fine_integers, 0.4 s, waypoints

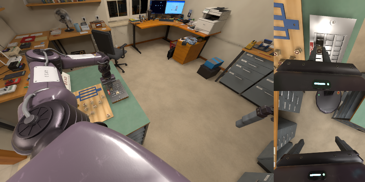R 387 -217 380, 0 0 -100, 0 100 0, 110. L 429 548 60, 0 0 -100, 89 -47 0, 18. Base. Head 35 50. Camera 118 46 661, 52 37 -77, 57 -82 0
38655,-21700,38029,-11,-31400,11,11000,42887,54790,5960,26885,16239,58,1797,0,0,0,6120,8727

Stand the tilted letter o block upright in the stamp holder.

38648,-21710,38026,-13,-31408,-5,11000,42868,54832,5369,26812,16357,34,1029,-4,-5,1,6105,8727
